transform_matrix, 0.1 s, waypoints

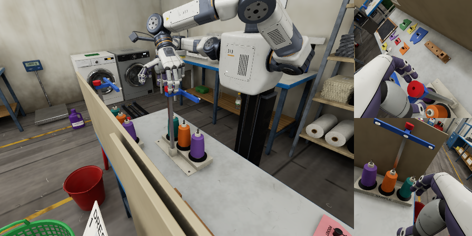R 459 -302 238, 25 22 -94, 96 -18 21, 73, tips 15 3 124, 24 91 126, 6 91 125, -10 40 66, -22 39 59. L 543 28 317, 0 0 -100, -20 -98 0, 47, tips 15 -16 124, 24 -77 125, 6 -78 125, -10 -40 66, -22 -39 59. Camera 858 555 535, -48 -73 -49, -82 57 -4
right matrix: 0.128 0.960 0.251 0.459 0.959 -0.184 0.215 -0.302 0.253 0.213 -0.944 0.238; gripper: 0.073; thumb: 0.015 0.003 0.124; index: 0.024 0.091 0.126; middle: 0.006 0.091 0.125; ring: -0.010 0.040 0.066; little: -0.022 0.039 0.059
left matrix: 0.980 -0.198 0.003 0.543 -0.198 -0.980 -0.002 0.028 0.004 0.001 -1.000 0.317; gripper: 0.047; thumb: 0.015 -0.016 0.124; index: 0.024 -0.077 0.125; middle: 0.006 -0.078 0.125; ring: -0.010 -0.040 0.066; little: -0.022 -0.039 0.059

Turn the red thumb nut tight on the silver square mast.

right matrix: 0.126 0.962 0.242 0.459 0.958 -0.181 0.221 -0.301 0.257 0.204 -0.945 0.238; gripper: 0.074; index: 0.024 0.091 0.125; little: -0.021 0.039 0.058
left matrix: 0.980 -0.198 0.004 0.542 -0.198 -0.980 -0.002 0.028 0.004 0.001 -1.000 0.318; gripper: 0.044; thumb: 0.015 -0.021 0.124; index: 0.024 -0.073 0.125; middle: 0.006 -0.073 0.125; little: -0.021 -0.039 0.059
